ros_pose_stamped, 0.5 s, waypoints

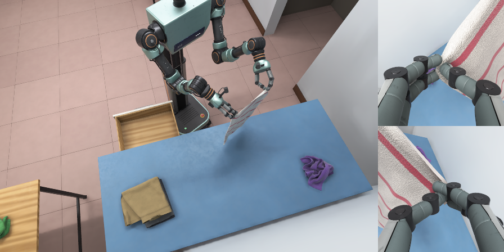R 641 -126 1348, 81 34 -47, 57 -62 54, 0, tips 0 1 143, 12 -3 145, -12 15 145. L 641 112 1347, 81 -35 -47, -58 -58 -57, 0, tips 0 7 145, 12 -7 147, -12 -7 147. Base. Camera 900 -584 2301, -33 23 -91, 63 78 -4
right_pose: {position: {x: 0.6414, y: -0.1261, z: 1.3479}, orientation: {x: 0.741, y: 0.433, z: 0.509, w: 0.067}}
right_gripper: {position: 0.0000}
right_thumb: {thumb_x: 0.0000, thumb_y: 0.0009, thumb_z: 0.1433}
right_index: {index_x: 0.0115, index_y: -0.0026, index_z: 0.1453}
right_middle: {middle_x: -0.0115, middle_y: 0.0150, middle_z: 0.1448}
left_pose: {position: {x: 0.6411, y: 0.1124, z: 1.3471}, orientation: {x: -0.730, y: 0.451, z: -0.508, w: 0.075}}
left_gripper: {position: 0.0000}
left_thumb: {thumb_x: 0.0000, thumb_y: 0.0069, thumb_z: 0.1445}
left_index: {index_x: 0.0115, index_y: -0.0067, index_z: 0.1472}
left_middle: {middle_x: -0.0115, middle_y: -0.0074, middle_z: 0.1475}
base: {forward: 0.0000, left: 0.0000, turn_left: 0.000}

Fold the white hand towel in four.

right_pose: {position: {x: 0.6358, y: -0.1206, z: 1.3196}, orientation: {x: 0.737, y: 0.476, z: 0.475, w: 0.069}}
right_thumb: {thumb_x: 0.0000, thumb_y: 0.0139, thumb_z: 0.1353}
right_index: {index_x: 0.0115, index_y: -0.0135, index_z: 0.1389}
right_middle: {middle_x: -0.0115, middle_y: 0.0065, middle_z: 0.1418}
left_pose: {position: {x: 0.6348, y: 0.1196, z: 1.3192}, orientation: {x: -0.727, y: 0.489, z: -0.475, w: 0.078}}
left_gripper: {position: 0.0004}
left_thumb: {thumb_x: 0.0000, thumb_y: -0.0146, thumb_z: 0.1325}
left_index: {index_x: 0.0115, index_y: 0.0128, index_z: 0.1372}
left_middle: {middle_x: -0.0115, middle_y: 0.0131, middle_z: 0.1370}
base: {forward: -0.0002, left: 0.0000, turn_left: 0.000}
